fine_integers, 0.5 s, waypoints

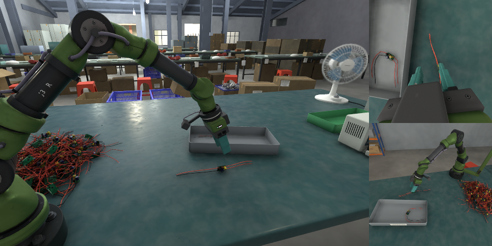R 508 -267 839, 28 -27 -92, -70 -72 0, 42. Camera -55 -455 1175, 78 48 -40, 52 -85 0
50793,-26721,83912,27279,-11049,5509,4222

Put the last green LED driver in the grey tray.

48542,-27146,80553,27362,-11027,5421,4222
